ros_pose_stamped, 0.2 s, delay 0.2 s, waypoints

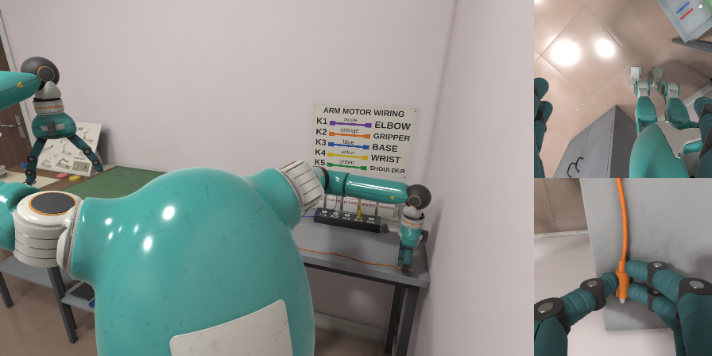R 31 -622 835, 0 1 -100, 68 -73 -1, 5, tips 0 -12 144, 12 10 145, -12 10 145. L 366 244 1179, 0 0 -100, 0 -100 0, 126, tips 0 75 145, 12 -74 147, -12 -74 147. Base. Camera -541 104 1453, 85 -39 -36, -42 -91 -1
right_pose: {position: {x: 0.0306, y: -0.6220, z: 0.8355}, orientation: {x: -0.930, y: -0.368, z: -0.001, w: 0.004}}
right_gripper: {position: 0.0050}
right_thumb: {thumb_x: 0.0000, thumb_y: -0.0119, thumb_z: 0.1440}
right_index: {index_x: 0.0115, index_y: 0.0099, index_z: 0.1455}
right_middle: {middle_x: -0.0115, middle_y: 0.0104, middle_z: 0.1453}
left_pose: {position: {x: 0.3660, y: 0.2444, z: 1.1793}, orientation: {x: 1.000, y: 0.000, z: 0.001, w: 0.002}}
left_gripper: {position: 0.1261}
left_thumb: {thumb_x: 0.0000, thumb_y: 0.0751, thumb_z: 0.1454}
left_index: {index_x: 0.0115, index_y: -0.0740, index_z: 0.1466}
left_middle: {middle_x: -0.0115, middle_y: -0.0740, middle_z: 0.1465}
base: {forward: 0.0000, left: 0.0000, turn_left: 0.000}

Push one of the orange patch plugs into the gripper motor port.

right_pose: {position: {x: 0.0397, y: -0.6262, z: 0.8655}, orientation: {x: -0.930, y: -0.368, z: -0.002, w: 0.004}}
right_gripper: {position: 0.0000}
right_thumb: {thumb_x: 0.0000, thumb_y: 0.0099, thumb_z: 0.1327}
right_index: {index_x: 0.0115, index_y: -0.0077, index_z: 0.1373}
right_middle: {middle_x: -0.0115, middle_y: -0.0060, middle_z: 0.1386}
left_pose: {position: {x: 0.3659, y: 0.2441, z: 1.1793}, orientation: {x: 1.000, y: 0.000, z: 0.009, w: 0.001}}
base: {forward: -0.0001, left: -0.0002, turn_left: 0.000}
